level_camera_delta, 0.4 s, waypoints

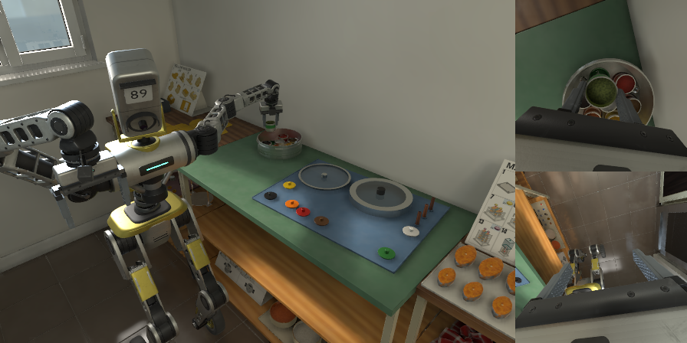R -359 439 630, 0 100 0, -76 0 -64, 110. L 43 688 1732, -4 97 23, 99 0 16, 53. Base. Camera 1641, -2 49 87, 100 4 0

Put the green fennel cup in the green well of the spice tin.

R500500500 L499509505501499500491 B500500500
